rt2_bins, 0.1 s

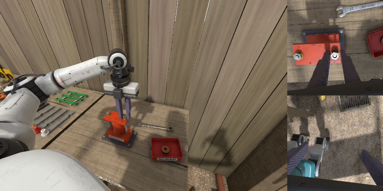R 300 -270 362, 0 0 -100, 0 -100 0, 128. L 385 372 171, 0 0 -100, 44 -90 0, 26. Base. Camera 138 56 546, 64 53 -56, 64 -77 0

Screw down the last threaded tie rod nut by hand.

0 128 128 128 128 128 128 0 128 128 128 128 128 173 203 128 128 128
